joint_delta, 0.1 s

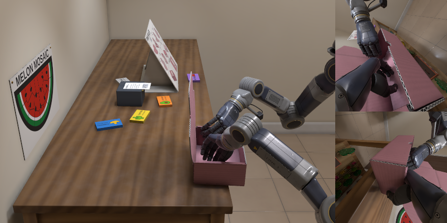R joints 44 38 -58 108 45 -66 -73, 555 -114 820, 77 -9 -63, 7 100 -5, 4, tips 16 39 122, 20 59 123, 5 58 123, -12 60 122, -27 62 110. L joints 28 55 -56 87 67 -74 -60, 550 38 799, 41 -4 -91, 4 100 -2, 29, tips 15 -25 124, 21 -69 125, 5 -69 125, -13 -70 121, -27 -71 109. Torso joints 414. Base. Camera 679 1062 1464, 1 -91 -42, -100 -1 -1

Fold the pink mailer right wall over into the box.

R500497498501499502499496t502522490i500493497m500490496r500499500l500499500 L497497492492491500498503t499500500i502494501m500500500r500499500l500500500 B500500500
